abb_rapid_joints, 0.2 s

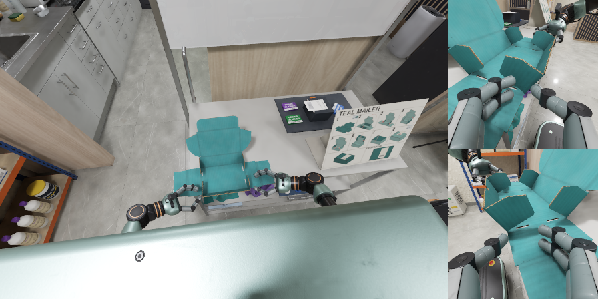R joints -18 24 81 101 -70 -23, 339 -190 23, 26 90 -36, 96 -27 3, 44, tips 0 -31 145, 12 30 147, -12 30 147. L joints -27 10 94 88 -63 -16, 312 88 37, 34 -88 -33, -93 -36 0, 22, tips 0 19 143, 12 -19 145, -12 -21 146. Torso joints 830. Base. Head -7 60. Camera 114 -9 755, 49 -6 -87, -12 -99 0
T_ROB_R: MoveAbsJ [-17.7,23.8,80.6,100.9,-70.4,-23.0], vmax, fine, tool0;
T_ROB_R: g_MoveTo 43.6;
T_ROB_R: Set_thumb [0.0,-30.9,145.4];
T_ROB_R: Set_index [11.5,29.6,146.5];
T_ROB_R: Set_middle [-11.5,30.1,146.9];
T_ROB_L: MoveAbsJ [-26.9,10.0,94.2,88.5,-63.1,-16.0], vmax, fine, tool0;
T_ROB_L: g_MoveTo 22.4;
T_ROB_L: Set_thumb [0.0,19.2,142.9];
T_ROB_L: Set_index [11.5,-19.2,145.2];
T_ROB_L: Set_middle [-11.5,-21.4,146.0];
Set_torso [829.9];
Set_base [0.0,0.0,0.0];
Set_head [-6.9,60.3];

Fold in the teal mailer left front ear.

T_ROB_R: MoveAbsJ [-17.2,23.4,79.3,99.7,-70.9,-22.0], vmax, fine, tool0;
T_ROB_R: g_MoveTo 45.1;
T_ROB_R: Set_thumb [0.0,-30.9,145.5];
T_ROB_R: Set_index [11.5,29.7,146.5];
T_ROB_R: Set_middle [-11.5,32.1,146.9];
T_ROB_L: MoveAbsJ [-28.0,14.1,95.4,92.5,-62.6,-15.9], vmax, fine, tool0;
T_ROB_L: g_MoveTo 43.9;
T_ROB_L: Set_thumb [0.0,31.2,144.9];
T_ROB_L: Set_index [11.5,-28.7,146.6];
T_ROB_L: Set_middle [-11.5,-28.9,146.1];
